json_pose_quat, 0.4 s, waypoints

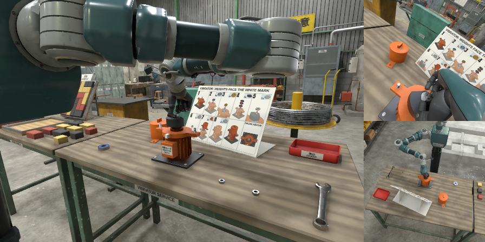R 488 -40 1023, -4 21 -98, 98 19 0, 15, tips 17 26 106, 17 68 108, 7 43 74, -10 40 66, -22 40 58. Base. Camera -140 -499 1190, 81 54 -23, 55 -83 -4
{"arm": {"position": [0.488, -0.040, 1.023], "rotation": [0.081, -0.633, -0.767, -0.068], "gripper": 0.015, "thumb": [0.017, 0.026, 0.106], "index": [0.017, 0.068, 0.108], "middle": [0.007, 0.043, 0.074], "ring": [-0.010, 0.040, 0.066], "little": [-0.022, 0.040, 0.058]}, "base": [0.000, 0.000, 0.000]}

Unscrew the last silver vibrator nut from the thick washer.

{"arm": {"position": [0.493, -0.033, 1.023], "rotation": [0.077, -0.698, -0.708, -0.076], "index": [0.017, 0.069, 0.108], "little": [-0.021, 0.039, 0.059]}}
